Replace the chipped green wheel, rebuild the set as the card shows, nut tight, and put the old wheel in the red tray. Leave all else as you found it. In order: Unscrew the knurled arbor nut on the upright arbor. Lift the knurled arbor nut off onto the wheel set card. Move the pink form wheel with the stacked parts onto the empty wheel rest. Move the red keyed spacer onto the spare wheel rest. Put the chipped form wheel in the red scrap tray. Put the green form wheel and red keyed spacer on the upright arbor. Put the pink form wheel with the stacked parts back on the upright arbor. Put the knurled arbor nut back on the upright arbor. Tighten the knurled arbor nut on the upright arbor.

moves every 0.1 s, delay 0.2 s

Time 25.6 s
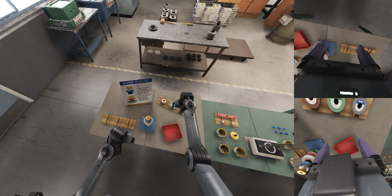C561 R565700335500600500598500481094e558637245 L462685271500600500402500519094e419650194

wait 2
Re504499501
hold
Re508496504
Re510494506
Re509494507
Re508493507
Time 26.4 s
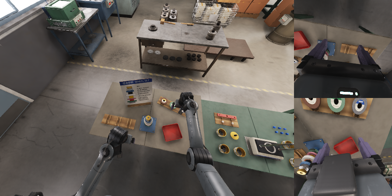C561 R565700335500600500598500481094e561636246 L462685271500600500402500519094e420650194

Re509492508
Re510490510
Re511489511
Re512487511
Re511487511
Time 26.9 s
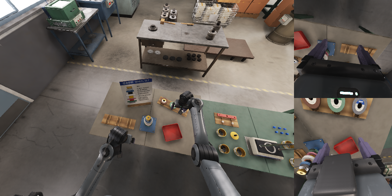C561 R565700335500600500598500481094e566631251 L462685271500600500402500519094e419650194

R498498499503500499500 L501500502503505499500
R495495497507499498500e504512486 L503500503506511498500
R490491493513498497500e509521472 L504500505512521498500
R486485492520497495500e517527458 L507500510519532497500
R480482489523494497500 L508500512523539497500
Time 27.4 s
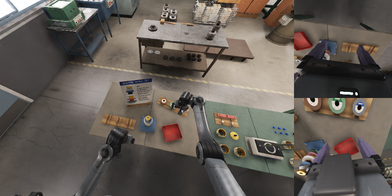C561 R564698334503600508598499482094e571634246 L463685272502600507405500530094e416648191

R475480487525491500500 L511498512526542498500
R476480489522488501500 L512497511525539500500e431478521
R478483490517486502500 L509498509521534501500e436476530
R481484491514486503500 L508498509520530502500e451477526
R480483488513482504500 L510498508522533503500e460478523
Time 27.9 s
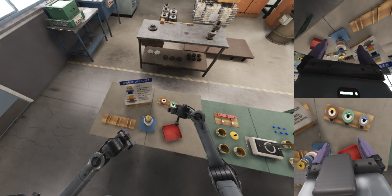C561 R552688328500588548600501498094e588641222 L468684278522589540447476582094e388638196

R475480485512477504500 L511498508527538505500
R472478483509473504500 L511497510530541507500
R472479481505471503500e519487500 L512497509531541508500
R473480480501471500500e516483515 L513497509532540509500
R474480479497472498500 L513497508532538509500
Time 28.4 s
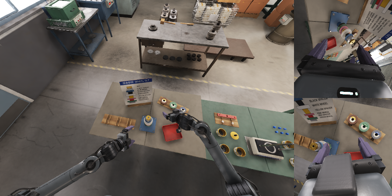C561 R539678319472576559592505538094e601637214 L474683283548569554511434575094e371627209

R474481479492476496500 L512497507532537509500
R476482478488481493500e498478548 L511497506532536509500
R479483480487488491500e498471553 L510498505530532508500
R484485482487494490500e494468552 L510499504526528507500
R484485483487498489500e495455554 L509499503524525506500
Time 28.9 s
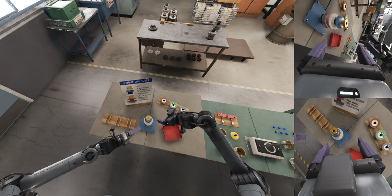C561 R525668307456584533567506574094e602626234 L481682287575548546554416501094e366622222

R485485485487503488500e496439557 L507498504523523505500
R487486486487507487500e491430556 L507499504522522504500
R488487485487510486500e478427553 L507500503523523504500
R487484484487515483500e462423550 L508500504526525504500
R488484486489518483500e452429541 L509500505529526504500
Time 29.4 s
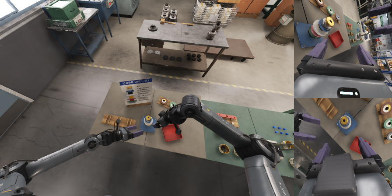C561 R516660297476596512571509569094e597595263 L485681289587540528548435441094e367622233

R492488490493515487500e461449525 L509500505529526503500
R496492494496510492500e474472513 L510500504527525501500
R498496498498505496500e486488506 L509500504525523500500
L507499504521519499500
L505500502515513499500
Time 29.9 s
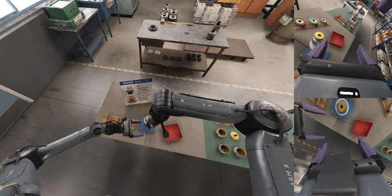C561 R511655291500600500587500549094e580572275 L490682291593535504511480403094e373622247

L503500501509507499500
hold
L500500500
hold
hold
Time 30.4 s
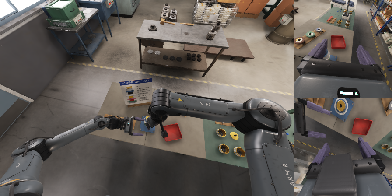C561 R511655291500600500587500549094e580572275 L492682292594534495494500400094e375622251

B500499501
B501497505
B501492512
B502487519
B503482525
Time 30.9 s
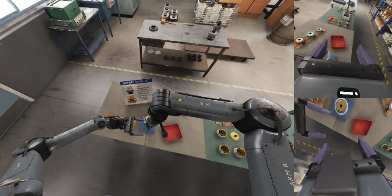C561 R511655291500600500587500549094e580572275 L492682292594534495494500400094e375622251

B505477532
B506473539
B506469545
B507466550
B508462556
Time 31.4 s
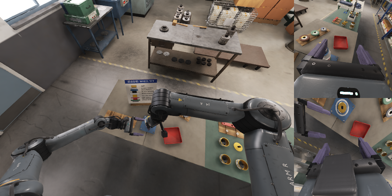C561 R511655291500600500587500549094e580572275 L492682292594534495494500400094e375622251

B509458561
B510455566
B511453569
B512450573
B512448576
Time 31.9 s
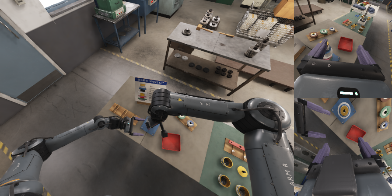C561 R511655291500600500587500549094e580572275 L492682292594534495494500400094e375622251

B513446579
B513445580
B514445582
B514444583
B514444583
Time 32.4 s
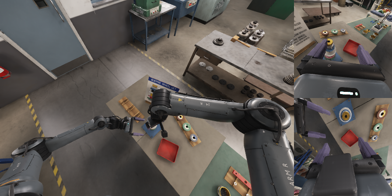C561 R511655291500600500587500549094e580572275 L492682292594534495494500400094e375622251

B513444582
B513445581
B513445580
B513447578
B512449575
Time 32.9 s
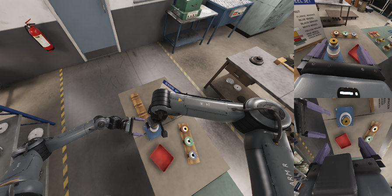C561 R511655291500600500587500549094e580572275 L492682292594534495494500400094e375622251

B511451572
B511453568
B510456564
B509459559
B508463555
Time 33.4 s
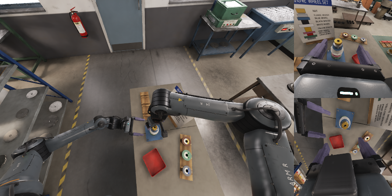C561 R511655291500600500587500549094e580572275 L492682292594534495494500400094e375622251

B507467550
B506471543
B505474537
B504479530
B503484524
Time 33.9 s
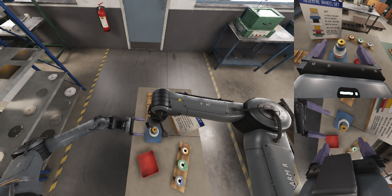C561 R511655291500600500587500549094e580572275 L492682292594534495494500400094e375622251

B502488517
B501493510
hold
hold
hold
